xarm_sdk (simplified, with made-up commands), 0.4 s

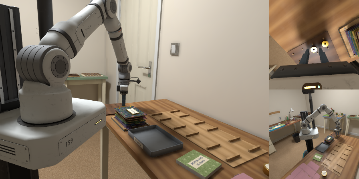R 86 567 42, 0 0 -100, 34 -94 0, 33. Base. Camera 477 -403 363, -31 93 -22, 94 32 4
arm.set_servo_cartesian([85.8, 567.0, 41.6, 179.9, 0.1, 19.9])
arm.set_gripper_position(257)
base.move(0.0, 0.0, 0.0)

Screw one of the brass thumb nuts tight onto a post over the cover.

arm.set_servo_cartesian([85.5, 567.8, 21.4, 180.0, 0.1, 19.8])
arm.set_gripper_position(235)
